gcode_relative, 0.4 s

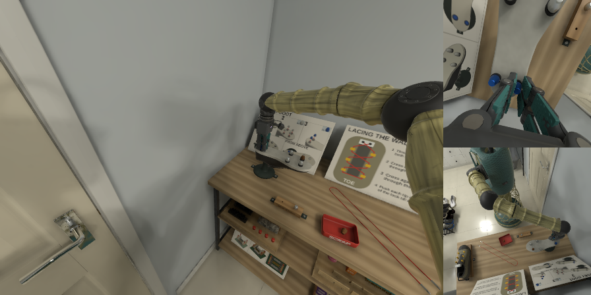R 900 82 177, 0 -1 -100, -96 28 0, 13. Camera 134 29 671, 78 28 -56, 34 -94 0

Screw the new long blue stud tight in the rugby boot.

G91 G1 X0.3 Y-0.9 Z-0.1 A0.9 B-0.6 C-47.1 S0.3
